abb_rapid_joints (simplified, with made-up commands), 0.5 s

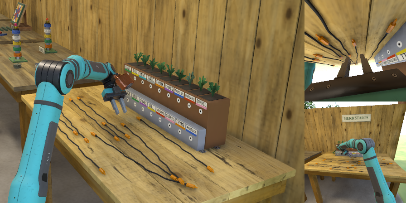R joints -50 25 81 -34 107 133, 616 477 893, 9 -73 -67, 99 12 0, 30. Base. Camera -51 -1141 1547, 43 84 -32, 90 -44 5
MoveAbsJ [-50.1,25.0,81.4,-34.3,107.0,133.2], v10, fine, tool0;
g_MoveTo 30.2;
Set_base [0.0,0.0,0.0];

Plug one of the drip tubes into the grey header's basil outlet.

MoveAbsJ [-48.1,14.0,96.5,-30.3,100.1,136.6], v200, fine, tool0;
Set_base [0.1,0.1,0.0];
